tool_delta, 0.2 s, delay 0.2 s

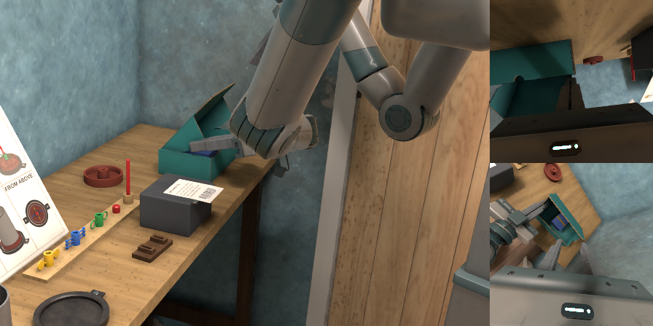R 52 314 1395, -50 82 27, -27 -45 85, 48. L -83 488 1298, -91 30 30, -31 1 -95, 2. Base. Camera 575, 2 37 93, 100 -6 0

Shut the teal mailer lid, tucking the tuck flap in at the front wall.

R528499524499506461500 L500500500500500500501 B500500500
